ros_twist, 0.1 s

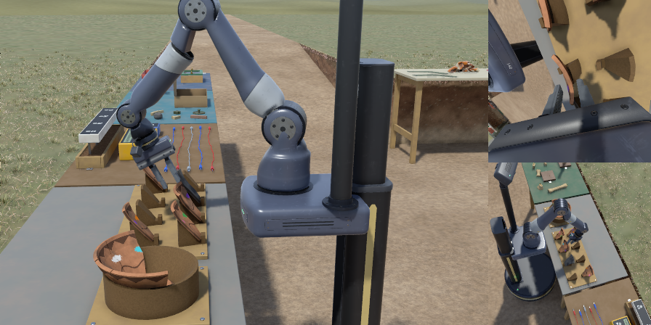R 373 -96 131, -44 0 -90, 90 0 -44, 30. Base. Camera 278 1383 623, -8 -96 -29, -100 8 0

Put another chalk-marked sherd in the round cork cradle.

twist: {linear: {x: -0.041, y: 0.001, z: -0.067}, angular: {x: 0.00, y: 0.00, z: 0.00}}
gripper: {position: 0.030}
cmd_vel: {linear: {x: 0.000, y: 0.000}, angular: {z: 0.00}}
